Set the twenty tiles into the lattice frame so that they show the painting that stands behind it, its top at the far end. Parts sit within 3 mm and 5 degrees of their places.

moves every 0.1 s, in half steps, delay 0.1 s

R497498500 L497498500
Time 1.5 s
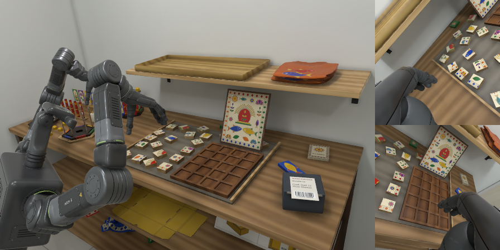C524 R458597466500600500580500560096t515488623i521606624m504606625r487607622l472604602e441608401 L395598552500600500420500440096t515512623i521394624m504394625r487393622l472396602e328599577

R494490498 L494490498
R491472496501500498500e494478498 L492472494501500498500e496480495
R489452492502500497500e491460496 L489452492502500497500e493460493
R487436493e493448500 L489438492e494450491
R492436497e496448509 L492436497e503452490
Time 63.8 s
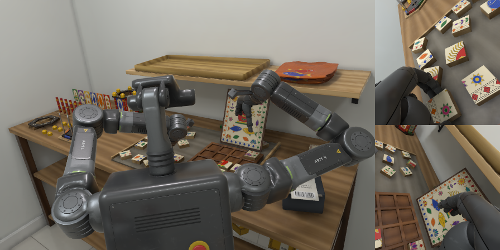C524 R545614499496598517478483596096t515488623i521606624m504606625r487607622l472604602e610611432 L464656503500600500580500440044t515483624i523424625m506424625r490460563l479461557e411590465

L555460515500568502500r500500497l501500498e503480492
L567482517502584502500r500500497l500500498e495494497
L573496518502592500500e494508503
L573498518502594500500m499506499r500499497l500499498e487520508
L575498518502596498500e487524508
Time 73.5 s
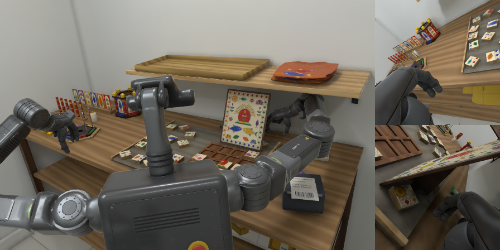C524 R590651548491597523410483540057t515511624i524583626m506583625r490540566l479539560e596616458 L387614477501598518496518402054t515488624i524419625m506419625r490460566l479461559e341610392

hold
hold
R491500495492508501500
R481500491484518504500
R472500488476524505500e509490489
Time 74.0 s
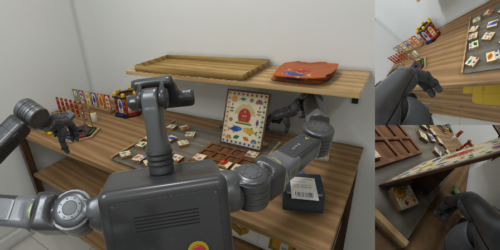C524 R589652547492598520411484543057t515511624i524583626m506583625r490540566l479539560e595616458 L387614477501598518496518402054t515488624i524419625m506419625r490460566l479461559e341610392

R470502486473528506500e507488489
R468502486473530508500
R468504486473530510500
R468502486473528512500
R470502486474526514500
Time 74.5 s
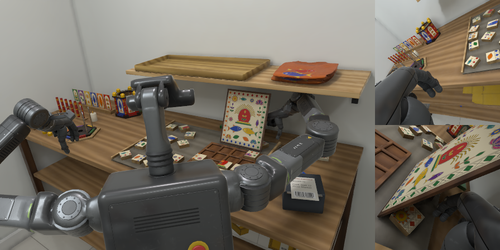C524 R581653544487599499426491566057t515511624i524583626m506583625r490540566l479539560e598614455 L387614477501598518496518402054t515488624i524419625m506419625r490460566l479461559e341610392

R470502486474526516500
R470504486474528516500
R474504485478524515500
R478506487484520512500
R482514486489512508500
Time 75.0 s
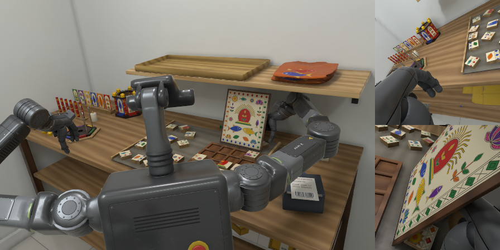C524 R573654540473595483443499582057t515511624i524583626m506583625r490540566l479539560e599615453 L387614477501598518496518402054t515488624i524419625m506419625r490460566l479461559e341610392

R486524488
R492526489
R495520491t500502500i500498500m500497500
R497510494t500505500i500495500m500495500
R497504494m500495500
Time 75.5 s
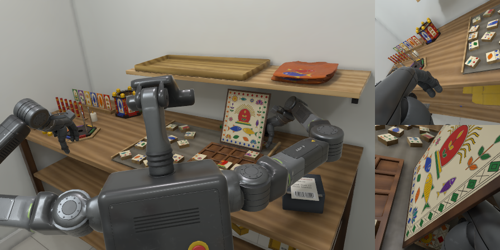C524 R571660538470593480446500584055t515512624i524582626m506581625r490540566l479539560e600617451 L387614477501598518496518402054t515488624i524419625m506419625r490460566l479461559e341610392

Rt500504500i500495500m500495500
Rt500504500i500494500m500495500
R502500498500500500500t500504500i500494500m500495500
Rt500499500i500499500m500495500
Rm500494500
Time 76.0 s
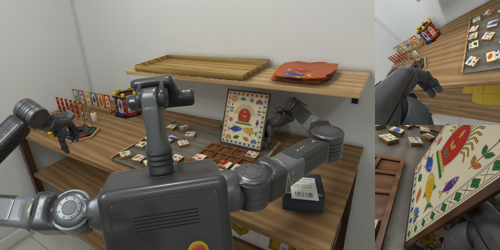C524 R570660537470593481446500584046t515515625i524576626m506576626r490540566l479539560e601617451 L387614477501598518496518402054t515488624i524419625m506419625r490460566l479461559e341610392

R502498498
R504484501t500506499i500496499m500498499
R509468507t500511499i499494499m500497499r500501498l500501498e491484511
R514450512t500515498i499493499m500497498r500500497l501500497e486478518
R518444514500502500500m500495498r500500497l501501497e484478518
R533454506500506498500t501513498i499493499r500500497l501501497
